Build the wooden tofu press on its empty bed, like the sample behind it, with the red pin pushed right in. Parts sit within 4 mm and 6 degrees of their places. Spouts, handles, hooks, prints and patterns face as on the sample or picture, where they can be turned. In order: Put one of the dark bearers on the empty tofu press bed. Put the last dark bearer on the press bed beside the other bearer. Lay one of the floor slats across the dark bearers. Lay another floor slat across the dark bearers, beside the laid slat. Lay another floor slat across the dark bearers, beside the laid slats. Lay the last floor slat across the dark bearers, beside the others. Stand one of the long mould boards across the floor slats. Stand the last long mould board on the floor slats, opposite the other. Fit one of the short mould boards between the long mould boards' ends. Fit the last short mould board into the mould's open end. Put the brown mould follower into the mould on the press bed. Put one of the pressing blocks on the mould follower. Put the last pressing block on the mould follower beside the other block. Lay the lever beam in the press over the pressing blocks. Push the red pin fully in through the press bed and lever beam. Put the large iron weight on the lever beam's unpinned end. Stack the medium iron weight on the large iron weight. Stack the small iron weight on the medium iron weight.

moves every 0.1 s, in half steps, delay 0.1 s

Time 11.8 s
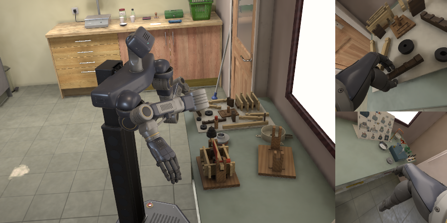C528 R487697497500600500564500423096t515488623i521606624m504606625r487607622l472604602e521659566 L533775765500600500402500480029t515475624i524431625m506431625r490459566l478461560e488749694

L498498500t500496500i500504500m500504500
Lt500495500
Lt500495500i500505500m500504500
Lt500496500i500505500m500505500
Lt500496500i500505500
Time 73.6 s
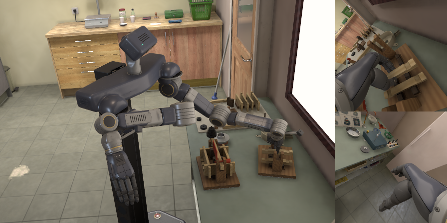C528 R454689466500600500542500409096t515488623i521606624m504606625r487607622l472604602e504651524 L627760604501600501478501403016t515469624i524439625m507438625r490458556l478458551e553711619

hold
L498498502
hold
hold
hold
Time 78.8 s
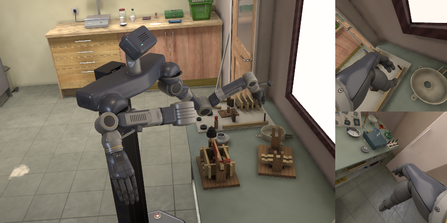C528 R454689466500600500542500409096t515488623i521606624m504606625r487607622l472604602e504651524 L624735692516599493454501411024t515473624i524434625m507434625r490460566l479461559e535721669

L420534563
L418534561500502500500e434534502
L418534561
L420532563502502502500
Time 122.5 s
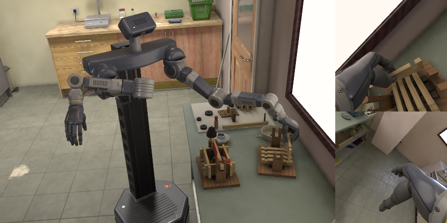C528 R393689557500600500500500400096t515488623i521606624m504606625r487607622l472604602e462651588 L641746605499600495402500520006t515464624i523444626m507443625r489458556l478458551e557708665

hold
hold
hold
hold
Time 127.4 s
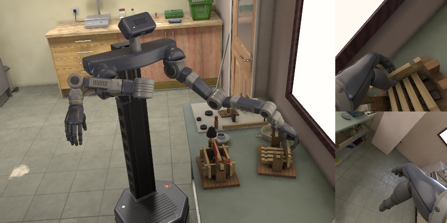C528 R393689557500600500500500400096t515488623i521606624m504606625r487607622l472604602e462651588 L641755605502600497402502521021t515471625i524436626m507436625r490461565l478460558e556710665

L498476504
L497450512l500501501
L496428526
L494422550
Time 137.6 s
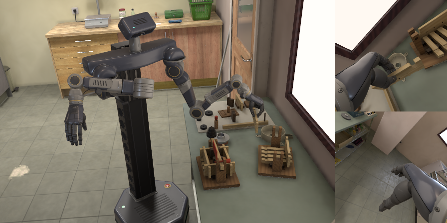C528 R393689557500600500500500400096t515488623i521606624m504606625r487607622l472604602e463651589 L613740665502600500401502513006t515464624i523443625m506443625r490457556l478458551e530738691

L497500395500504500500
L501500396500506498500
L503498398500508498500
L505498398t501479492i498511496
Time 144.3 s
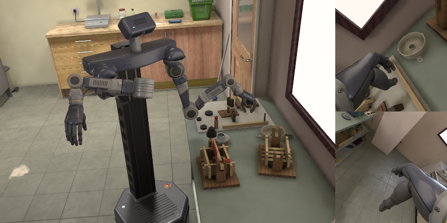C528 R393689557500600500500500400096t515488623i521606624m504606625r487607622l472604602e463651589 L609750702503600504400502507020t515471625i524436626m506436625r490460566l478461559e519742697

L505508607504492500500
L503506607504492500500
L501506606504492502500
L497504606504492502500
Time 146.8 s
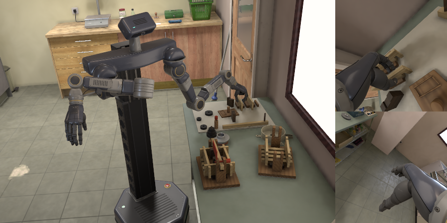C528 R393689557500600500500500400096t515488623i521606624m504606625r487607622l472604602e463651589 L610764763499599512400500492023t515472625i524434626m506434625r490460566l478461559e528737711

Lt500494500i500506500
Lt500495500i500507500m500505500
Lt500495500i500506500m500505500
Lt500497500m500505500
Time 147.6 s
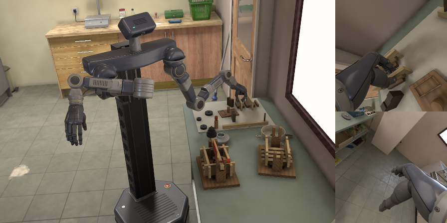C528 R393689557500600500500500400096t515488623i521606624m504606625r487607622l472604602e463651589 L610764763499599512400500492009t515467625i524443626m506443626r490460566l478461559e528737711

Lt503475490i497513495m500510495l501499497
L498490502m499510495r500500497
L498478502r500500497l500500498
L498460500l500500498
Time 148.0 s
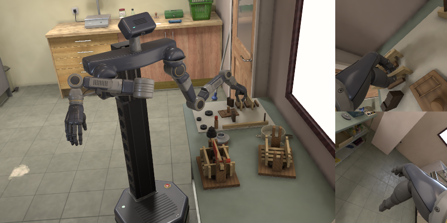C528 R393689557500600500500500400096t515488623i521606624m504606625r487607622l472604602e463651589 L610763763499599512400500492006t515464624i524444626m507442625r490460563l479460556e528737711

L498444500r500500497l500500498
L498426500
L496420500r500499497l500499498
L498448502
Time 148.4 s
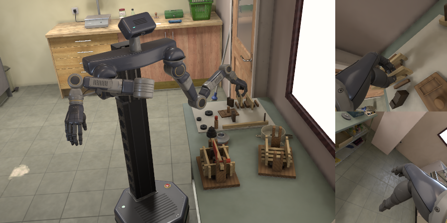C528 R393689557500600500500500400096t515488623i521606624m504606625r487607622l472604602e463651589 L610752763499599512400500492006t514464624i524444626m506442625r490460559l479460554e532735714

L498482502498498500500
Lr499499498l500499498
L498498500500500500500
L500496496500502500500
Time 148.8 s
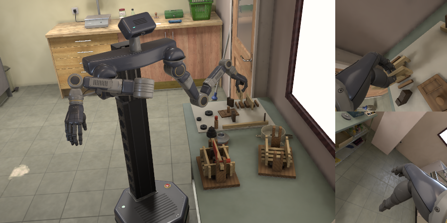C528 R393689557500600500500500400096t515488623i521606624m504606625r487607622l472604602e463651589 L610745763499599512400500491006t514464624i524444626m506442625r490459557l478459552e534733715

L506490472500510500500
L517482445502520500500
L523482426502530500500
L525484418500534500500
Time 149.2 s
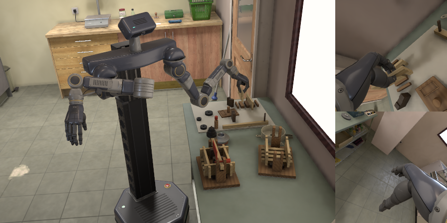C528 R393689557500600500500500400096t515488623i521606624m504606625r487607622l472604602e463651589 L612743756500599512400500499006t514464624i524444626m506442625r490458556l478458551e535733714

L526484414500536500500
L526484414500536500500
L522482416498536500500
L518482413498536500500e510494495
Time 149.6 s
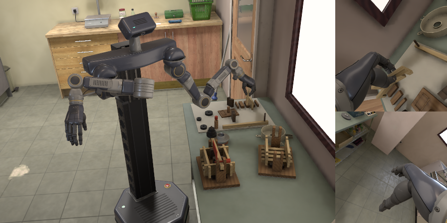C528 R393689557500600500500500400096t515488623i521606624m504606625r487607622l472604602e463651589 L618740737503599513403499526006t514464624i524444626m506442625r490458556l478458551e538732711

L516480413500536500500
L514476413500534500500
L512476411498534500500
L510476411498536500500
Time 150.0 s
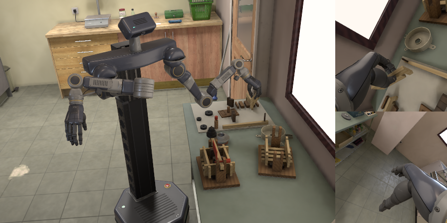C528 R393689557500600500500500400096t515488623i521606624m504606625r487607622l472604602e463651589 L622736718506599512414499551006t514464624i524444626m506442625r490458556l478458551e541730709

L510474411498536500500
L508472410498536500500
L508472410498536498500
L506474408498536500500
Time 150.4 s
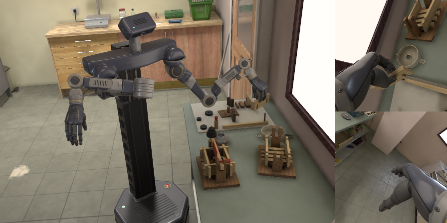C528 R393689557500600500500500400096t515488623i521606624m504606625r487607622l472604602e463651589 L625731697508599509432499573006t514464624i524444626m506442625r490458556l478458551e547727706

L504474408498534500500
L504474406498534500500
L502476406498536500500
L500476406498536498500
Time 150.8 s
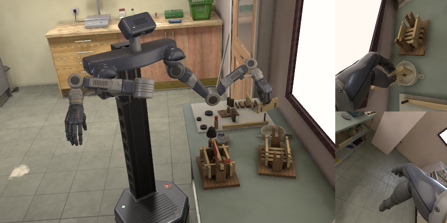C528 R393689557500600500500500400096t515488623i521606624m504606625r487607622l472604602e463651589 L627725676510599505454500589006t514464624i524444626m506442625r490458556l478458551e553721700

L499478403498536498500
L497482401498536500500
L493486401496534500500
L489488401496534498500
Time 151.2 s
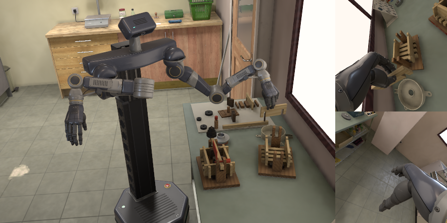C528 R393689557500600500500500400096t515488623i521606624m504606625r487607622l472604602e462651589 L627721654511599501481501598006t514464624i524444626m506442625r490458556l478458551e559715693

L487494400498536498500t504477491m500511494r500499500
L488506407498534500500
L492538435496530500500
L493566467498524498500
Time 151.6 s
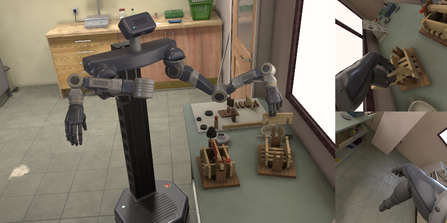C528 R393689557500600500500500400096t515488623i521606624m504606625r487607622l472604602e462651589 L624721632511599497507503600006t515464624i524444626m507443625r490458556l478458551e563708683

L495566490498514498500
L498552500
L498528502
hold
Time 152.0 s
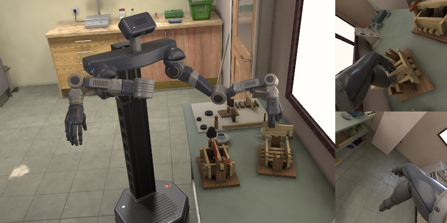C528 R393689557500600500500500400096t515488623i521606624m504606625r487607622l472604602e462651588 L624734627511599494519504598006t515464624i524444626m507443625r490457556l478458551e561711682

hold
hold
hold
L498496504
hold
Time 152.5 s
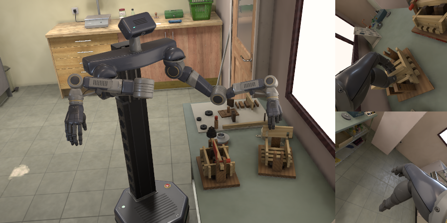C528 R393689557500600500500500400096t515488623i521606624m504606625r487607622l472604602e462651588 L624736627511599494519504598006t515464624i524444626m507443625r490457556l478458551e560711682

hold
hold
Lr500502501
hold
Lr500502501
Lr500502501
Lr500502501
Lr500502501
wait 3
L496508500502500500500
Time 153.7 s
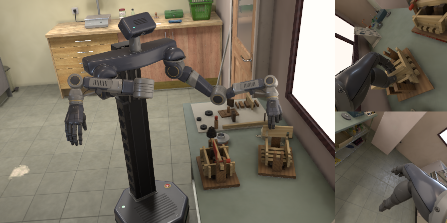C528 R393689557500600500500500400096t515488623i521606624m504606625r487607622l472604602e462651588 L624736627511599494519504598006t515464624i524444626m507443625r490462558l478458551e560711682

L496518500504500502500
L498526500
L498528500
L496528502
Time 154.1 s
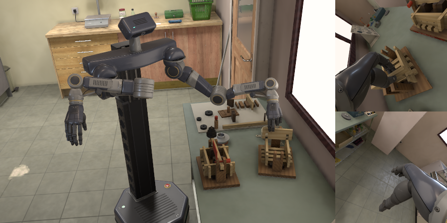C528 R393689557500600500500500400096t515488623i521606624m504606625r487607622l472604602e462651588 L624740627510599496519502598006t515464624i524444626m507443625r490462558l478458551e560712682

L496524502
L498518500
L498512500
L498506502
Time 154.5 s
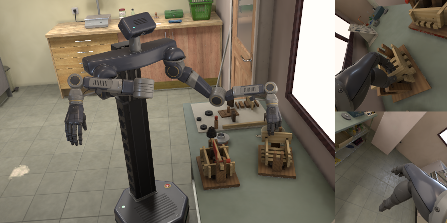C528 R393689557500600500500500400096t515488623i521606624m504606625r487607622l472604602e462651588 L624746627510599496519502598006t515464624i524444626m507443625r490462558l478458551e559713682

hold
hold
hold
L496500500
L496504500
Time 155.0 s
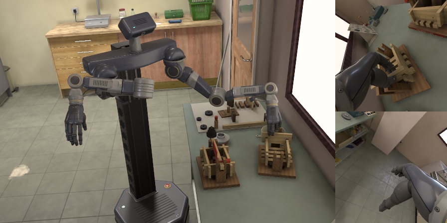C528 R393689557500600500500500400096t515488623i521606624m504606625r487607622l472604602e462651588 L624746627510599496519502598006t515464624i524444626m507443625r490462558l478458551e559714682

L496508500500500498500
L498510500
hold
hold
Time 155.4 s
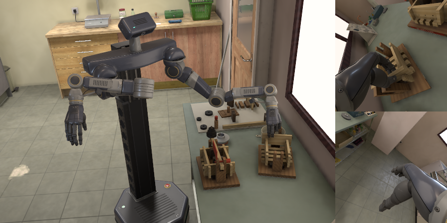C528 R393689557500600500500500400096t515488623i521606624m504606625r487607622l472604602e462651588 L624749627511599496519502598006t515464624i524444626m507443625r490462558l478458551e558715682

hold
L498506502
L498516502498500502500
L496520502
L498516502
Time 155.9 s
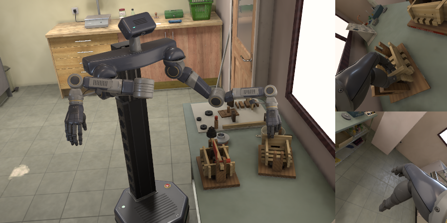C528 R393689557500600500500500400096t515488623i521606624m504606625r487607622l472604602e462651588 L624751627510599495519503598006t515464624i524444626m507443625r490462558l478458551e558715682

L498512502
L498508502
L496504500
hold
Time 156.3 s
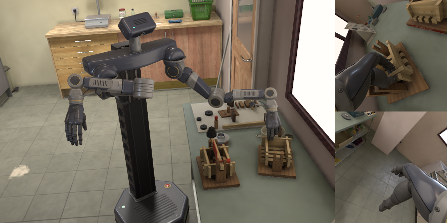C528 R393689557500600500500500400096t515488623i521606624m504606625r487607622l472604602e462651588 L624754627510599495519503598006t515464624i524444626m507443625r490462558l478458551e557715682

hold
L498498502
Lt503482494i498510497m499508496
L498498500t501494498i499503499m500503499
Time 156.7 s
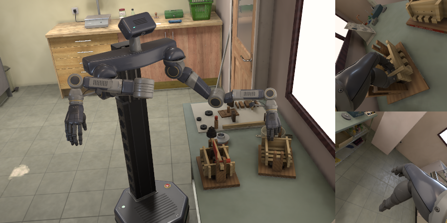C528 R393689557500600500500500400096t515488623i521606624m504606625r487607622l472604602e462651588 L624754627510599495519503598006t515464624i524444626m507443625r490462558l478458551e557716682

Lt500501500i500499500m500499500
Lt500502500i500498500m500498500
L496498498t500503500i500497500m500497500
Lt500504500i500496500m500496500
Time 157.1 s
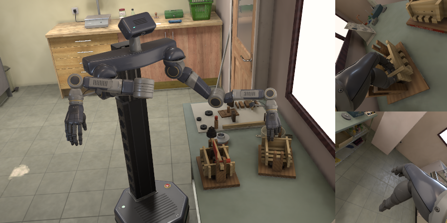C528 R393689557500600500500500400096t515488623i521606624m504606625r487607622l472604602e462651588 L624754627510599495519503598010t515466625i524442626m507441625r490462558l478458551e557715682

L498496500i500494499r500499503l501502502
L498488500i500496499m499498500r500500503l501503503
L495478506r500498506l500501504
L486464525500496500500t500499500r500499504l500501503
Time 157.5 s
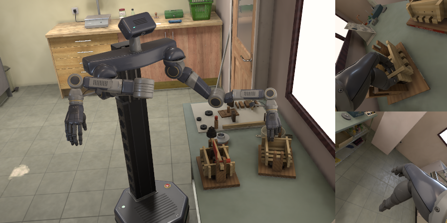C528 R393689557500600500500500400096t515488623i521606624m504606625r487607622l472604602e462651588 L624754626510599495519503598018t515470625i524437625m507437625r490462560l479460553e557715681

L474456548500490500500i499500500r500499503e483526533
L464460571500478500500r500500502l500500502
L456468586500468500500i500501500l500500502
L458476593502464502500r500499501
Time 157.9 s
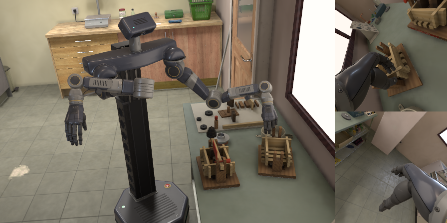C528 R393689557500600500500500400096t515488623i521606624m504606625r487607622l472604602e462651588 L619745636511599496510503599017t515469625i524436625m506437625r490461565l479461556e553721688

L463482597502464502500r500499501l500500502
L471490600502462500500
L483496601502462502500
L495502602500464502500l501500501
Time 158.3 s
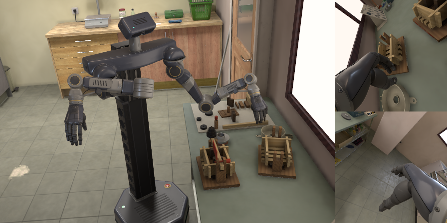C528 R393689557500600500500500400096t515488623i521606624m504606625r487607622l472604602e463651589 L612741658512599500482503598017t515469625i524437625m506437625r490460566l478461558e542731696

L503506603500464500500
L509512601502462500500
L515514600502462502500
L520516596502464502500
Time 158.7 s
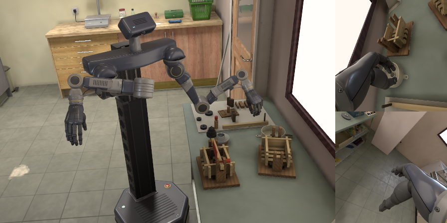C528 R393689557500600500500500400096t515488623i521606624m504606625r487607622l472604602e463651589 L612743680510599503455502589017t515469625i524437625m506437625r490460566l479461559e536735700

L524516594502464500500
L526516595502462498500
L526516593502462500500
L524516592502464500500
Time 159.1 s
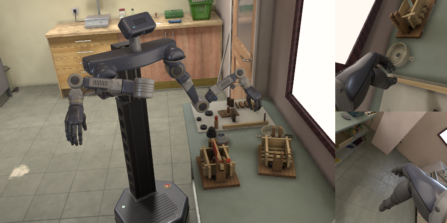C528 R393689557500600500500500400096t515488623i521606624m504606625r487607622l472604602e463651589 L618747702508599506431501572017t515469625i524437625m506437625r490460566l479461559e535735704

L522516592502464498500
L520514592502464500500
L518510592502464500500
L516508592502462498500
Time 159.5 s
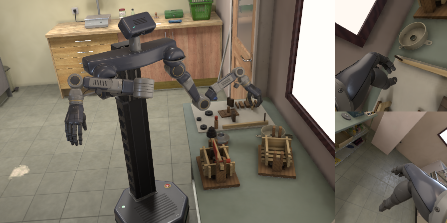C528 R393689557500600500500500400096t515488623i521606624m504606625r487607622l472604602e463651589 L624751722505599509414500550017t515469625i524437625m506437625r490460566l479461559e537733707

L514506594502462498500
L508502593502464500500
L506500593502464500500
L504500593502462500500
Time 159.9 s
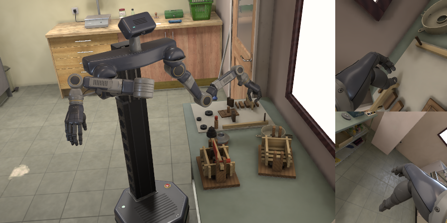C528 R393689557500600500500500400096t515488623i521606624m504606625r487607622l472604602e463651589 L627753743502599511403500524017t515469625i524437625m506437625r490460566l479461559e540730712

L502502589502464498500
L502512566502472498500
L500520540502482500500
L498514518502490500500
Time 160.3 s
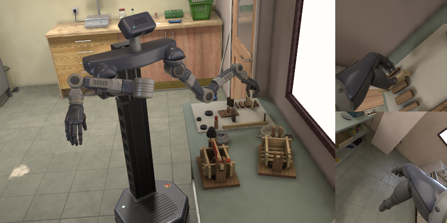C528 R393689557500600500500500400096t515488623i521606624m504606625r487607622l472604602e463651589 L629755762499599512400499498017t515469625i524437625m506437625r490460566l479461559e543726716

hold
hold
hold
hold
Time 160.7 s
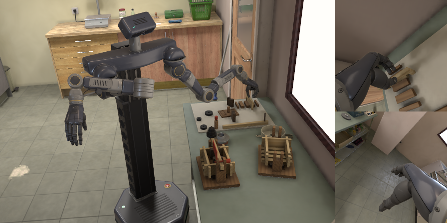C528 R393689557500600500500500400096t515488623i521606624m504606625r487607622l472604602e463651589 L629757764498599512400499493017t515469625i524437625m506437625r490460566l479461559e543726716

hold
L498500500
hold
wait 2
L498506500t500503500i500497500m500497500
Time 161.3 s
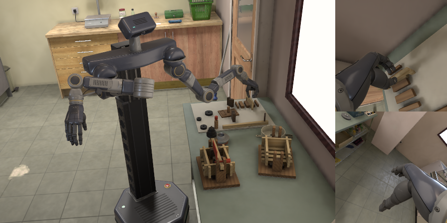C528 R393689557500600500500500400096t515488623i521606624m504606625r487607622l472604602e463651589 L629757764499599513400499494017t515469625i524437625m506437625r490460566l479461559e543726716

L496516500498502498500
L496522500e490508503
L498522502
L498518502
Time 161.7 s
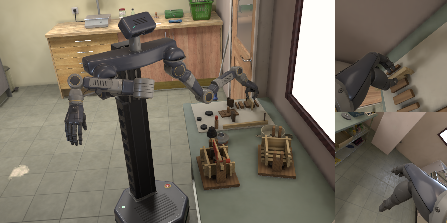C528 R393689557500600500500500400096t515488623i521606624m504606625r487607622l472604602e463651589 L629760764499599512400500494022t515472625i524435625m506434625r490460566l479461559e542727716

L498514500
L498508500
hold
hold
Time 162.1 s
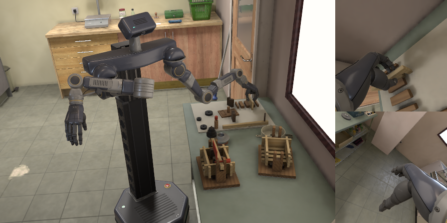C528 R393689557500600500500500400096t515488623i521606624m504606625r487607622l472604602e463651589 L629764764499599512400500494023t515472625i524434625m506434625r490460566l479461559e541728716

hold
Lt500493500i500504500m500505500
hold
Lt500493500i500505500m500505500
Lt500494499i500505500m500505500
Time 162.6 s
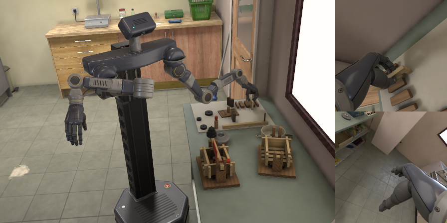C528 R393689557500600500500500400096t515488623i521606624m504606625r487607622l472604602e463651589 L629764764499599512400500494013t515466625i524438625m506439625r490460566l479461559e541728716

Lt500494499i500505500m500505500
Lt500499500i500505500m500501500
Lt501494498i499502499m500502499
Lt502485495i498505498m499506497r500500497l500500498
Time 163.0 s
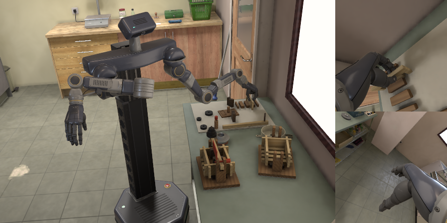C528 R393689557500600500500500400096t515488623i521606624m504606625r487607622l472604602e463651589 L629764764499599512400500494009t515465625i524442626m507441626r490460566l479461559e541728716

Lt503477490i498508496m499510495
Lt503477491i498510496m499511495r500500497l500500497
L496492500i498511496r500500497
L496484500m499512495r500500497l501499498
